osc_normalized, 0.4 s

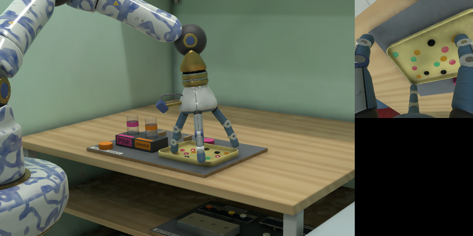R 545 -86 39, 3 -12 -99, 74 67 -6, 142, tips 0 -82 147, 72 42 146, -72 41 147. Base. Camera -382 -1025 406, 65 72 -22, 74 -67 -3

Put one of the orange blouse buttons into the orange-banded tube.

[0.011, -0.122, 0.002, 0.000, 0.000, 0.000, -1.00, 0.000, 0.000, 0.000, 0.000, 0.000, 0.000, 0.000, 0.000, 0.000, 0.000, 0.000, 0.000]
